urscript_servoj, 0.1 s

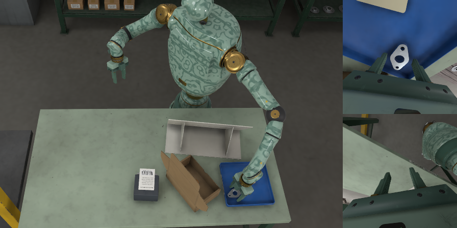R joints 30 42 -18 125 114 -138 7, 406 -242 199, 15 23 -96, -99 1 -15, 51. L joints 48 78 -79 67 120 -52 -29, 375 610 22, 18 -8 -98, 38 93 -1, 68. Torso joints 370. Base. Camera 1196 790 1699, -45 -36 -81, -70 71 7
servoj([0.5152, 0.7319, -0.3180, 2.1804, 1.9978, -2.4082, 0.1304]) # right
rq_move(136) # right
servoj([0.8353, 1.3676, -1.3862, 1.1760, 2.0892, -0.9102, -0.5037]) # left
rq_move(98) # left
set_torso([0.370])
set_base([0.000, 0.000, 0.0000])

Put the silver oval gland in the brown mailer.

servoj([0.8259, 1.3630, -1.3870, 1.1706, 2.0902, -0.8929, -0.5076]) # left
set_base([0.000, 0.000, -0.0002])
